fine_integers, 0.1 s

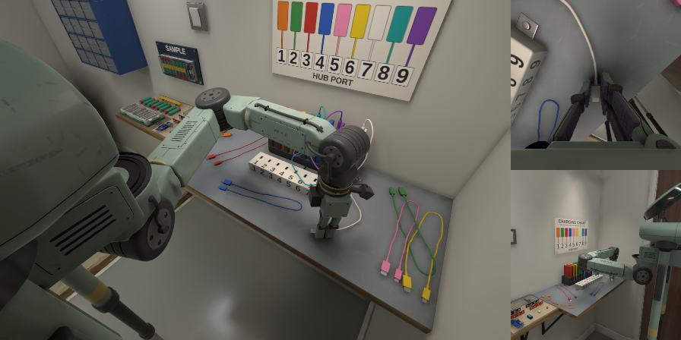R 536 -243 28, 0 0 -100, -79 -61 0, 16. Base. Camera 168 -330 534, 58 47 -66, 60 -80 -4
53598,-24267,2788,28175,-13858,70,1563,0,0,0

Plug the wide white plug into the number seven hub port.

53619,-24312,4455,29375,-10901,474,1286,-7,2,0
